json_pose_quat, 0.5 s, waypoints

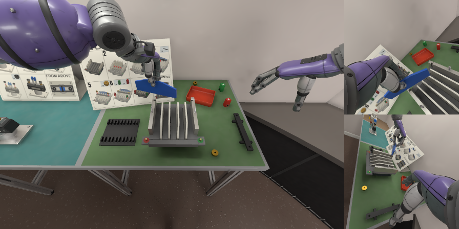R 446 -304 236, 0 0 -100, 65 76 0, 96, tips 15 -12 123, 21 106 124, 4 106 125, -13 107 122. L 543 63 225, -2 -4 -100, -94 35 1, 1, tips 15 -40 124, 23 -55 125, 7 -55 125, -10 -42 56. Base. Head 0 50. Camera 158 0 504, 64 0 -76, 0 -100 0
{"right": {"position": [0.446, -0.304, 0.236], "rotation": [0.000, -0.345, -0.939, -0.001], "gripper": 0.096, "thumb": [0.015, -0.012, 0.123], "index": [0.021, 0.106, 0.124], "middle": [0.004, 0.106, 0.125], "ring": [-0.013, 0.107, 0.122]}, "left": {"position": [0.543, 0.063, 0.225], "rotation": [0.020, 0.570, -0.821, 0.011], "gripper": 0.001, "thumb": [0.015, -0.040, 0.124], "index": [0.023, -0.055, 0.125], "middle": [0.007, -0.055, 0.125], "ring": [-0.010, -0.042, 0.056]}, "base": [0.000, 0.000, 0.000], "head": [-0.001, 0.870]}

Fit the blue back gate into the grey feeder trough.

{"right": {"rotation": [0.000, -0.345, -0.939, -0.002]}, "left": {"position": [0.561, -0.005, 0.193], "rotation": [0.021, 0.699, -0.715, 0.018], "gripper": 0.000, "thumb": [0.017, -0.059, 0.116], "index": [0.022, -0.046, 0.122], "middle": [0.006, -0.045, 0.120], "ring": [-0.010, -0.043, 0.056]}}
